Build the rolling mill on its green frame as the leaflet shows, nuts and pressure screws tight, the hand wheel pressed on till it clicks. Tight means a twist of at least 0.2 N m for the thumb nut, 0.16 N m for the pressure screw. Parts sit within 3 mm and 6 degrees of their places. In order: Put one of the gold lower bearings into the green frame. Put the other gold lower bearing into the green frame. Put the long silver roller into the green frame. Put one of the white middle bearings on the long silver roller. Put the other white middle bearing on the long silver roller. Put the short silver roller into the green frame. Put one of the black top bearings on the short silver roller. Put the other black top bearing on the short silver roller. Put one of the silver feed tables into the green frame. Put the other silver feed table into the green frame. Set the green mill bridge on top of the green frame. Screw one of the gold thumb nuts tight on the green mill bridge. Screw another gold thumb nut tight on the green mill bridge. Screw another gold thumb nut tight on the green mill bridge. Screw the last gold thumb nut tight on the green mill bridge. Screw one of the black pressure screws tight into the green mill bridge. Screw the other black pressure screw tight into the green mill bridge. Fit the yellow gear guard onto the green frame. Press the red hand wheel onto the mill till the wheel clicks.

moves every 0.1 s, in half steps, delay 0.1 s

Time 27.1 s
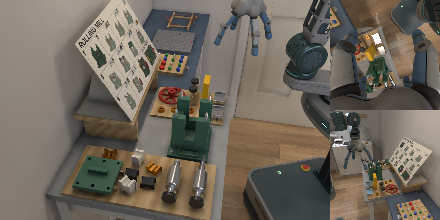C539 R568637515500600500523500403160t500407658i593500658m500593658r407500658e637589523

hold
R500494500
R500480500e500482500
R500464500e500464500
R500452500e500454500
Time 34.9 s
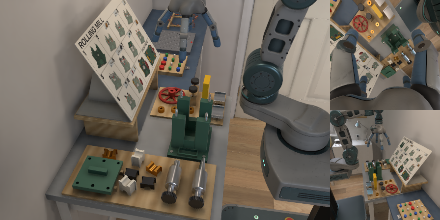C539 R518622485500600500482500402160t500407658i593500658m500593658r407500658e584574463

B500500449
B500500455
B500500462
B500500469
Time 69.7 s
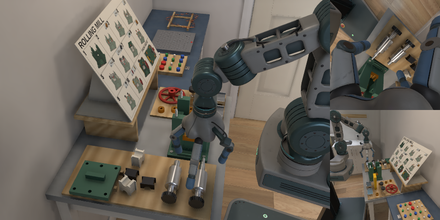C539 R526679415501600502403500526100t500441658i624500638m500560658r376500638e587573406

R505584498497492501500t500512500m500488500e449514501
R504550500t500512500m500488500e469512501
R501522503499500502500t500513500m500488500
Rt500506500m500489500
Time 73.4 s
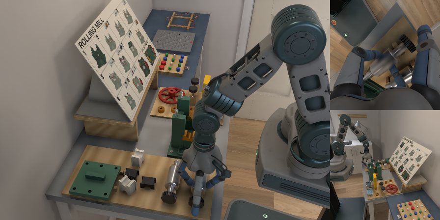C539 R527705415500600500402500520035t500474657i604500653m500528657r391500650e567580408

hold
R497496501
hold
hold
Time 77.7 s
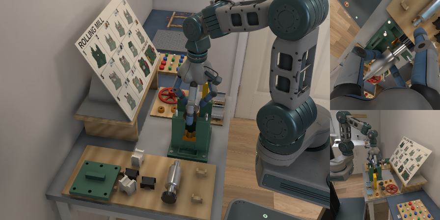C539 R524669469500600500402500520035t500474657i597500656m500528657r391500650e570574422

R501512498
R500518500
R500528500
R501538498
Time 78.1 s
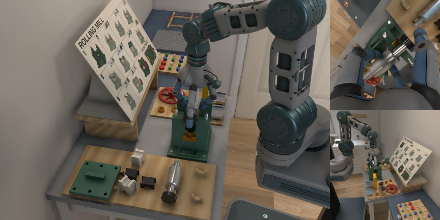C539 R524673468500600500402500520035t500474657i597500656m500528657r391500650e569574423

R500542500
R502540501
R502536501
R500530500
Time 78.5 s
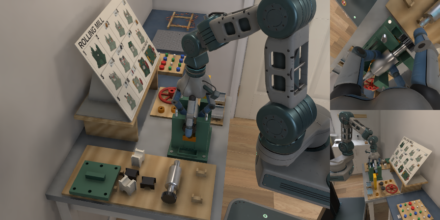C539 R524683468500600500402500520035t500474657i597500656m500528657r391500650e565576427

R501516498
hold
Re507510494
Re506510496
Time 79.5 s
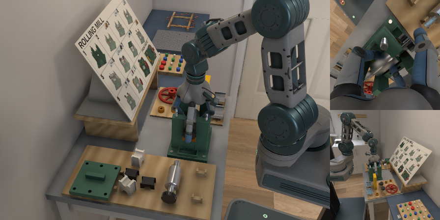C539 R524688468500600500402500520035t500474657i597500656m500527657r391500650e564577429

Rt500498500m500502500r500500501
Rt500496500m500505500r501500500
Rt500493500i508500496m500507500r498500499
Rt500491501i515500491m500509501r491500493
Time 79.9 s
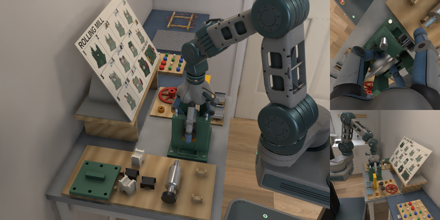C539 R524688468500600500402500520036t500473656i597500656m500527657r390500650e563577429

R502498501t500490502i518500488m500511502r491500492
Rt500489502i517500488m500512502r491500493
Rt500489503m500513503
Rt500490503i508500494m500512503r495500496
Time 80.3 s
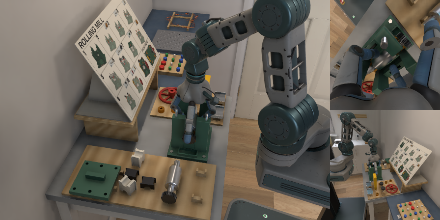C539 R524687468500600500402500520044t500469656i617500644m500531656r380500642e564577429

R503494499t500490503i505500496e509506495
R503474499t500489503m500512503e517504486
R503446499m500511502
R500418500t500502500m500499500r499500499
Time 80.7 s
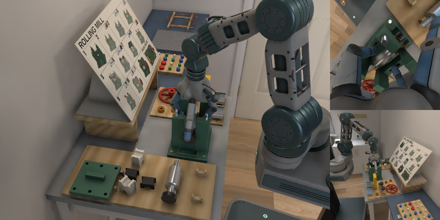C539 R524683468500600500402500520062t500459659i624500639m500541658r377500639e566577427

R499414502t500506499m500494499
R500428500t500506499m500493499
R500452500m500495499
hold
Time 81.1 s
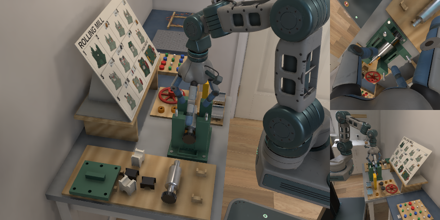C539 R524668468500600500402500520055t500464658i624500638m500537658r376500638e571574421

R499496502
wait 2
Rt500498501i499500501m500503501r501500501
Rt500484504i492500507m500517505r508500507
Rt500464504i481500513m500537505r519500513
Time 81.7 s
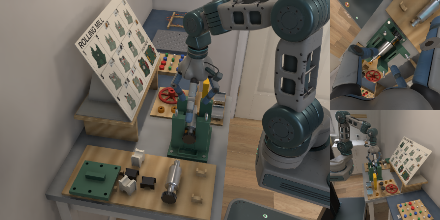C539 R524666468500600500402500520052t500464658i624500639m500535657r376500638e572574421

Rt500453500i474500516m500545501r526500516
Rt500460495i477500512m500542495r523500512
Rt500477495i486500507r514500507
hold
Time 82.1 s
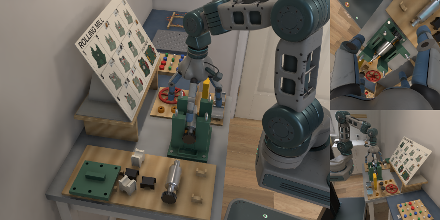C539 R524666468500600500402500520145t500416660i600500654m500580661r400500654e572574421

hold
hold
R482490485500496500500t500512500i488500500m500488500r512500500
R461480469503488499500r512500500
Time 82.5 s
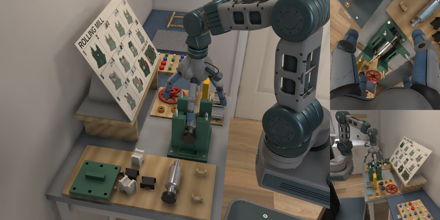C539 R524666468500600500402500520160t500407658i594500657m500593657r406500657e572574421

R436478447505474498500t500510500i489500500m500488500r511500500
R417484432508462497500t500510499i489500499m500489499r511500499
R405502424511456496500t500511500i489500500m500489500r511500500
R404520421511454494500t500511500i489500500m500488500r511500500
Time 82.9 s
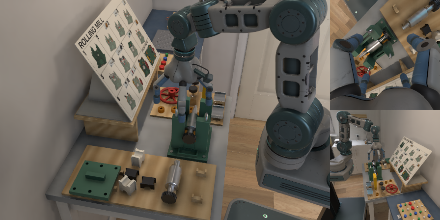C539 R512662459501600504400501503137t500421658i579500658m500578658r421500658e569575419

R404534421510454493500t500511500i488500500m500488500r512500500
R406540422510454493500t500511500i489500500m500488500r511500500
R407540425509458495500t500511500i489500500m500488500r511500500
R414538433506464496500t500511500i489500500m500488500r512500500e426542473
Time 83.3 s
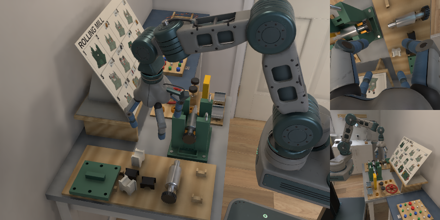C539 R492668442504599512405508469108t500436658i565500658m500563658r435500658e554580416

R443548461503476497500t500512500i488500500m500488500r512500500
R473562492503488499500t500512500i488500500m500488500r512500500
R493568516t500512500i488500500m500488500r512500500
R499568522502500501500t500512500i488500500m500488500r512500500
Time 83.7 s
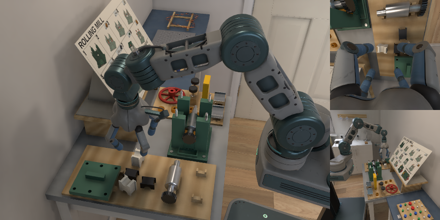C539 R479678433505598517413513453079t500451658i552500658m500549658r449500658e541587413

R503560519t500506500i489500500m500494500r511500500
R504550515503500499500t500504500i494500500m500495500r506500500
R502530510503500499500t500504499i496500499m500496499r504500499
R500510504t500509497i489500496m500487496r511500496
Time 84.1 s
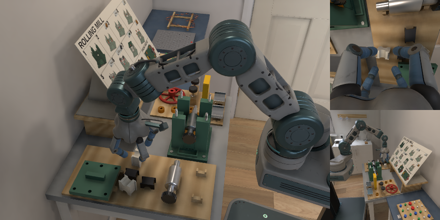C539 R479691437506598518413514453059t500461658i539500658m500539658r461500658e536591415

Rt500501500i498500500m500499500r501500500
Rt500497501i501500501
hold
R501510503
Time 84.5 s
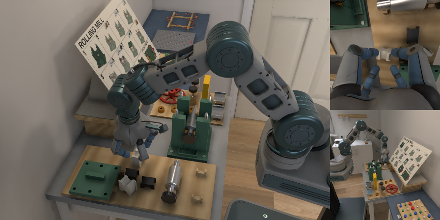C539 R479693438506598519413514453050t500465657i535500657m500534657r465500657e535592415

R501526507503500499500
R501536512503500497500
R501538513503500497500
R501532512503504499500
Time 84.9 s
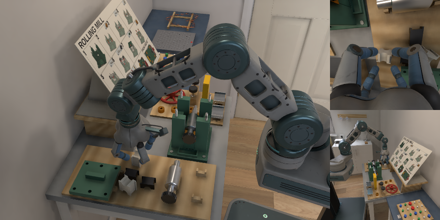C539 R479697439507598520413516453054t500463658i537500658m500536657r463500658e533594415

R501524507501510503500
R500514504501510503500
hold
hold
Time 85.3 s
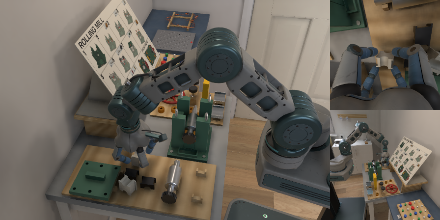C539 R479703441508597521411516458054t500463658i537500658m500536657r463500658e531597416

hold
Rt500505500i495500500m500495500r505500500
hold
Rt500505500i495500500m500495500r505500500
Rt500505500i495500500m500495500r505500500
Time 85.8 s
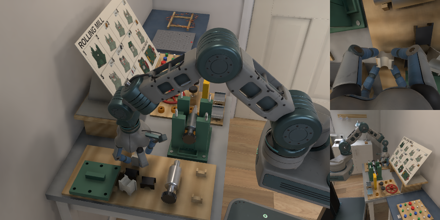C539 R479703441508597521411516458048t500467658i533500658m500533657r466500658e530597416

Rt500501500i499500500m500499500r501500500
Rt500503499i494500498m500495498r506500498
Rt500506497i490500496m500490496r510500496
Rt500508497i487500495m500487495r513500495
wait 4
R500486496500500504500
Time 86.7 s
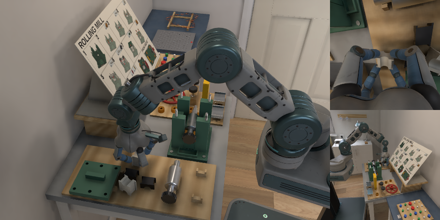C539 R479703441508597521411516458042t500470657i530500657m500530657r469500657e530597416

R500472489503500508500
R501462487503500508500
R500464489502500505500
R499478497
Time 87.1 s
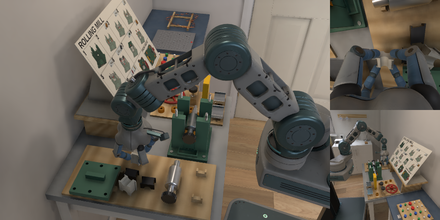C539 R479697439503597523410513458042t500470657i530500657m500530657r469500657e534593414

hold
hold
hold
hold
R513482501499504502500e520494496
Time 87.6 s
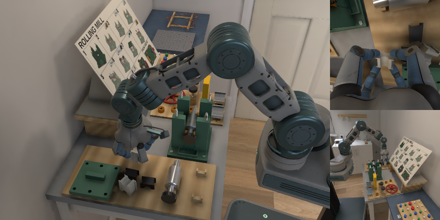C539 R479695439503597523410512458042t500470657i530500657m500530657r469500657e536592414

R527460503497510501500
R549432504497518501500
R559416509497528503500
R569406518495538502500
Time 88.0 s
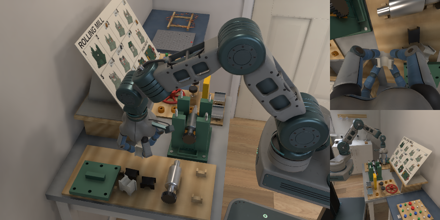C539 R484688439503598521407511465041t500470657i530500657m500530657r469500657e543588413

R573406524493548501500
R577412535492558499500
R578418546493566497500
R577432563493574497500
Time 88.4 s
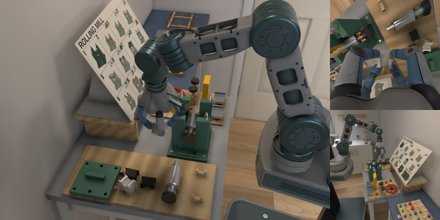C539 R497671443506598516401508491041t500470657i530500657m500530657r469500657e559579414

R576452578494580495500
R572480594495582491500
R563504603496580489500
R553526605498572490500
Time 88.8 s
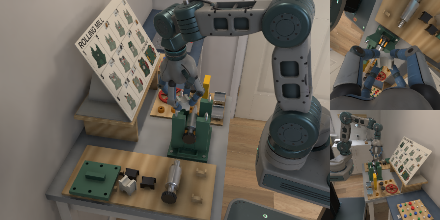C539 R516658459515599504414511550041t500470657i530500657m500530657r469500657e564576420

R544538597500558491500e464520560
R533538577500540491500
R521530551501522494500
R509516528501510498500
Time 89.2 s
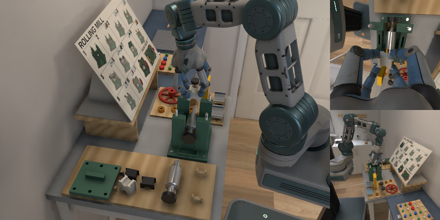C539 R526664478521598495444517581041t500470657i530500657m500530657r469500657e558579432

hold
R500498500502500501500
hold
R500500500
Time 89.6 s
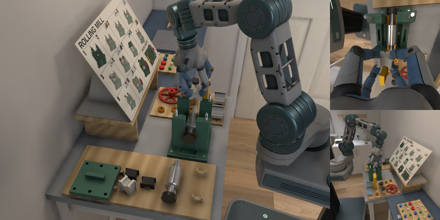C539 R527666482522597494448517584041t500470657i530500657m500530657r469500657e557580435

R500504500
R498510499502498501500
R496516498
R498520499
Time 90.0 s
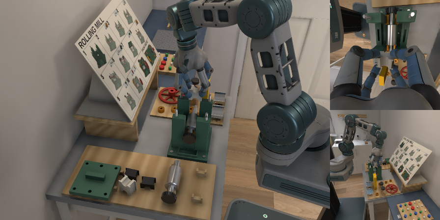C539 R527667482522597495447516583041t500470657i530500657m500530657r469500657e556580435

R500528500
R500538500
R500546500
R500548500
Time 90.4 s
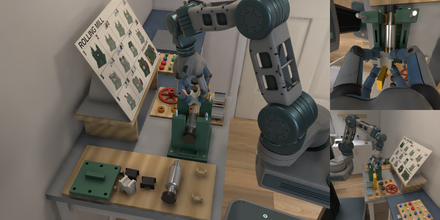C539 R526673481522597495447516583041t500470657i530500657m500530657r469500657e555581436

R500546500
R500542500
R500530500
hold
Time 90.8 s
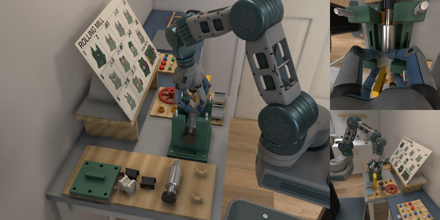C539 R526683481522597495447516583041t500470657i530500657m500530657r469500657e553583439

hold
R500500500
hold
Rt500505498i491500497m500491497r509500497
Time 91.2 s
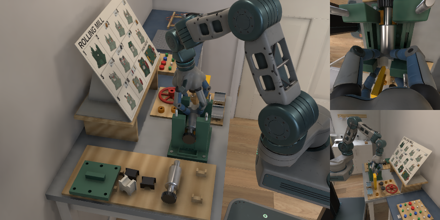C539 R526685481522598495447516583041t500470657i530500657m500530657r469500657e553584439

Rt500502499i497500499m500497499r503500499
Rt500499500i501500500m500501500r499500500
Rt500497500i503500500m500503500r497500500
Rt500496500i504500500m500504500r496500500
hold
Rr499500500
Rr499500500
R500498500t500499500
R500482500m500501500
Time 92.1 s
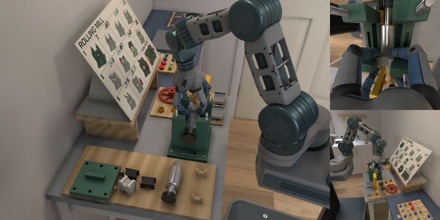C539 R526685481522598495447516583051t500465657i535500657m500535657r465500657e553584439

R500462500i501500500
R502436501
R501422503
R500430500
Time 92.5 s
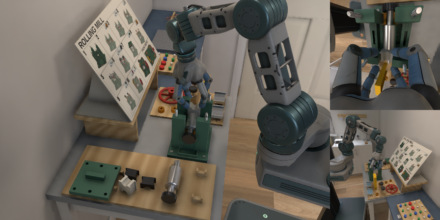C539 R527675482521598495447515583053t500464657i536500658m500536657r464500657e555581437

R498448499
R500472500
hold
R500500500
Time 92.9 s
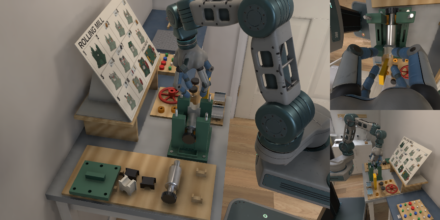C539 R527666482521598495447516583053t500464657i536500658m500536657r464500657e557579434

hold
hold
R491488485t500499500i501500500m500501500r499500500
R480474467501502503500
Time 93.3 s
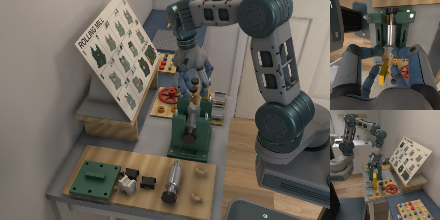C539 R526666481522598495447516583053t500464657i536500658m500536657r464500657e557579434

R463464441502508505500
R450464422504512506500
R439484411504516506500
R435510407503518508500e504512467
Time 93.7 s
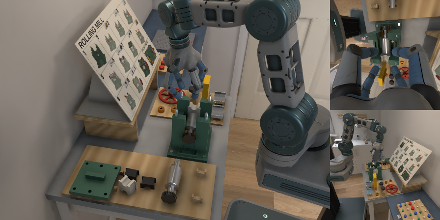C539 R517659468518598496452512587055t500463657i537500658m500537657r463500657e559578428

R433534410503516508500e498518471
R436548414502516510500
R436560418502516510500
R438564419502516510500
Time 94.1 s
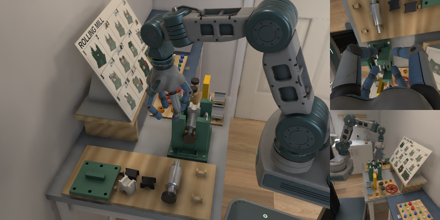C539 R503666449513599497462507592055t500463657i537500658m500537657r463500657e558581421

R436564418502514510500
R436560418500514509500
R434556418500514509500
R432550417500512509500
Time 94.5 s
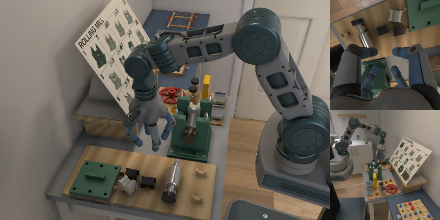C539 R490679432507600498472504596055t500463657i537500658m500537657r463500657e550585417

R431544416500510509500e456538471
R435540420499508506500e459544470
R457540445500506504500e466538478
R478542475e478522490
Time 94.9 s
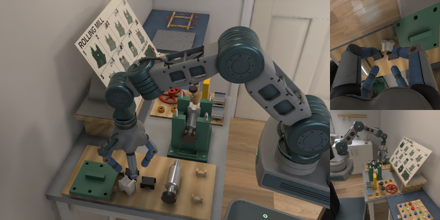C539 R476688415504600498479502598055t500463657i537500658m500537657r463500657e541593412

R492528494
hold
R500502500499500502500
hold
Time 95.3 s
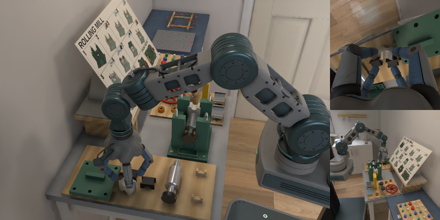C539 R474693413503600499480502598055t500463657i537500658m500537657r463500657e537597410

hold
hold
R499512502501500503500
R499526502503500503500
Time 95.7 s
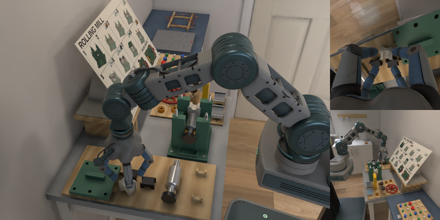C539 R474693413502600498480502598055t500463657i537500658m500537657r463500657e538596410

R502532501503500503500
R500530500501502503500
R499526502501504503500
R499522502
